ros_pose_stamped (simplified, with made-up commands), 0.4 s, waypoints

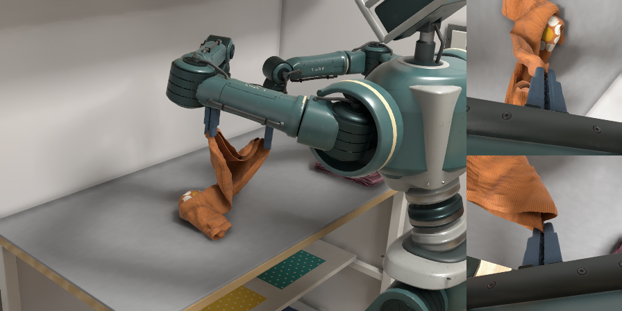R 480 -82 931, 8 0 -100, 60 -80 5, 3. L 506 115 1008, 8 1 -100, 99 15 8, 3. Base. Camera -539 1206 1545, 62 -70 -37, -74 -67 4
right_pose: {position: {x: 0.4799, y: -0.0817, z: 0.9312}, orientation: {x: 0.947, y: 0.317, z: 0.040, w: 0.011}}
right_gripper: {position: 0.0030}
left_pose: {position: {x: 0.5061, y: 0.1153, z: 1.0078}, orientation: {x: 0.652, y: 0.757, z: 0.031, w: 0.027}}
left_gripper: {position: 0.0032}
base: {forward: 0.0000, left: 0.0000, turn_left: 0.000}

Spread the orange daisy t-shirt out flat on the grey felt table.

right_pose: {position: {x: 0.4625, y: -0.0931, z: 0.9693}, orientation: {x: 0.915, y: 0.400, z: 0.046, w: 0.022}}
right_gripper: {position: 0.0000}
left_pose: {position: {x: 0.4832, y: 0.1197, z: 1.0311}, orientation: {x: 0.664, y: 0.746, z: 0.038, w: 0.035}}
left_gripper: {position: 0.0024}
base: {forward: 0.0000, left: 0.0002, turn_left: 0.000}
